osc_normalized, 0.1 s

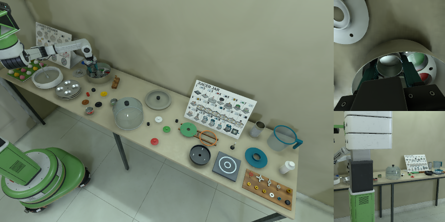R 806 -32 865, 0 0 -100, 97 -24 0, 52. Base. Camera -107 -1141 1977, 57 24 -79, 44 -90 4

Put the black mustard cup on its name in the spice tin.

[0.001, 0.000, -0.003, 0.000, 0.000, 0.000, -0.43, 0.000, 0.000, 0.000]
